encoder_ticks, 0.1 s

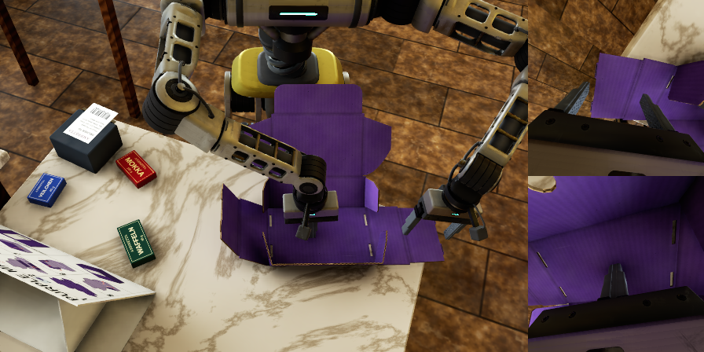R joints 87 6 -117 87 -91 57 82, 400 37 15, 0 10 -99, 1 -99 -10, 0. L joints 79 65 -102 101 -89 62 34, 412 292 36, 0 -20 -98, 0 -98 20, 90. Torso joints 423. Base. Camera 984 -91 987, -61 2 -80, 1 100 2
3042,2113,717,3040,1015,2695,2978,0,2942,2788,888,3195,1035,2757,2434,90,423,0,0,2048

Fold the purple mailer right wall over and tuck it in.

3029,2110,710,3028,1009,2686,2973,0,2919,2758,877,3175,1004,2739,2456,90,423,0,0,2048
